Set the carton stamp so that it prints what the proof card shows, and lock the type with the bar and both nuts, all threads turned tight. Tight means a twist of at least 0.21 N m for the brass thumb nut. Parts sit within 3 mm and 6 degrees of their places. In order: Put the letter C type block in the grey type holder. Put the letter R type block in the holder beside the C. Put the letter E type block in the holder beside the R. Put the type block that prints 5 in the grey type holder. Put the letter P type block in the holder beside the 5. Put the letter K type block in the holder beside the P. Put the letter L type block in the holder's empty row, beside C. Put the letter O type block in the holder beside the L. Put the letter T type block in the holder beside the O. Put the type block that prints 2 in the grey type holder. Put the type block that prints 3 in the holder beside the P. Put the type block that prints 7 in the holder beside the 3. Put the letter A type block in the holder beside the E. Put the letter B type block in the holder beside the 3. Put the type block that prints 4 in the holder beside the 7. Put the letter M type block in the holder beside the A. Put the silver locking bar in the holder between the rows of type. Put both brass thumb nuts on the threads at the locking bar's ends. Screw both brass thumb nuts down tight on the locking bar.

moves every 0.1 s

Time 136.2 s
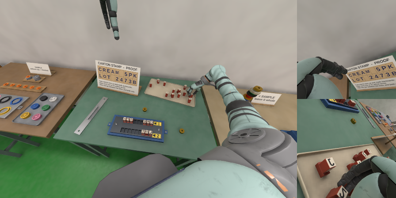C552 R583636371500600500400500491016t513524605i520552605m505552606e599588304 L475528334500600500540500408081t513510603i520411604m505411605e433489257 E477547

Rt501511497i500497499m500496498
Rt502517495i499495498m500492497
Rt502516495i499494498
R499491498i499493497m500492497
R499478498t501515495
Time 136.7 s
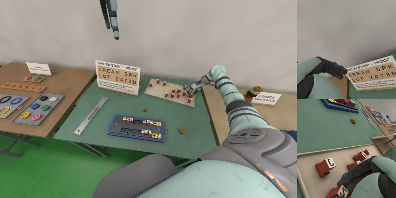C552 R583635371500600500400500491013t513526604i520552605m505552605e599588304 L475528334500600500540500408081t513510603i520411604m505411605e433489257 E477547

R493467494500497499500
R481461486499493499500
R467466476497488498500
R455478467496484497500
R448487462496481496500
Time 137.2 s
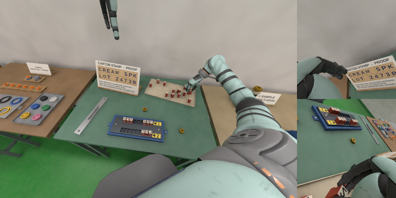C552 R570619362505600497403504475013t513526604i520552605m506552605e605583302 L475528334499600500540500408081t513510603i520411604m505411605e433489257 E477547

R445491461495479496500
R444493460495478496500
R444494460496476495500e483502516
R445494459496475495500e476503520
R444495459497475494500e470501524
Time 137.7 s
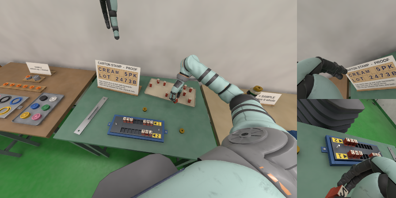C552 R541616340517598495424510436013t513526604i520552605m506552605e599582308 L475528334499600500540500408081t513510603i520411604m505411605e433489257 E477547

R444495459498475494500e463500526
R444495459498476494500e456500527
R444495459499476493500e448500527
R444496459500477493500e441500524
R444497458500478494500e437494521
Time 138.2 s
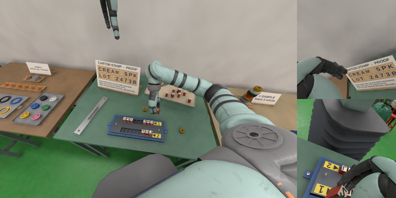C552 R512614319531595505461517409013t513526604i520552605m506552605e574581322 L475528334499600500540500408081t513510603i520411604m505411605e433489257 E477547

R444498458501479495500e433490515
R447503460501481496500e432496506
R450509462501484497500e435505497
R462517470501488498500e450512490
R479524483501494499500e473518487
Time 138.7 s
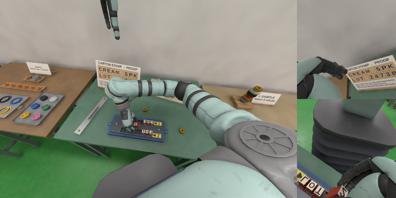C552 R487618300536592517494521402013t513526604i520552605m506552605e541581324 L475528334500600500540500408081t513510603i520411604m505411605e434489257 E477547

R492521494501498500500e491517490
R499510498
hold
R500498499500500501500
hold
